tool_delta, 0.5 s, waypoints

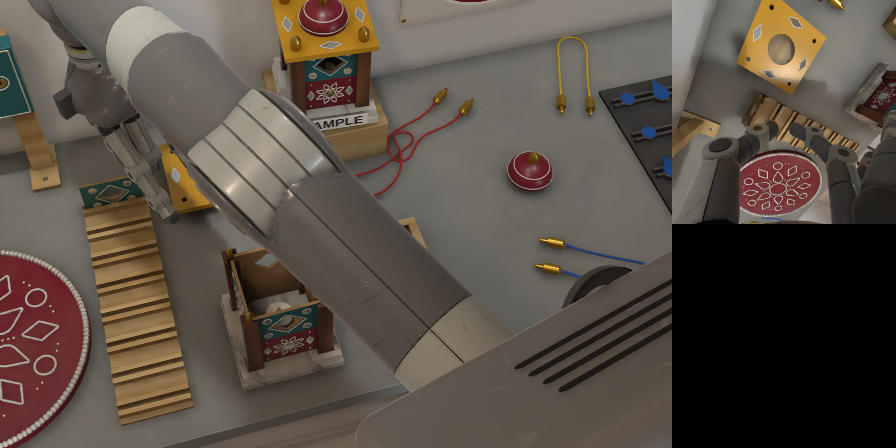R -256 973 783, 10 99 -8, 69 -13 -71, 13, tips 0 -19 176, 30 125 157, 0 17 178, -30 122 159. Base. Camera 1931, 1 82 57, 100 -1 0

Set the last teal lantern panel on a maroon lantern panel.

R481446533500492554501t500500500i500500500m500500500r500503497 B500500500
